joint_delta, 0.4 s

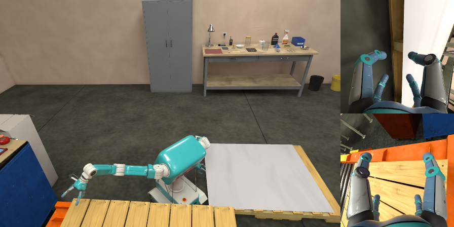R joints -64 66 124 57 58 -91 -165, -5 -900 872, -6 -71 -70, -2 70 -71, 126, tips 0 -73 123, 72 0 123, 0 72 123, -72 0 123. L joints -25 33 -48 74 -82 -64 29, -31 451 132, 51 51 -70, -15 85 51, 65, tips 0 39 123, 39 0 123, 0 -39 123, -39 0 123. Torso joints 15. Camera 1165 -950 2077, -67 53 -53, 64 77 -4

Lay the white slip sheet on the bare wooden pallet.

R500500500501500500500500m500500500 L504504503498504506502495t500495500i495500500m500505500r505500500
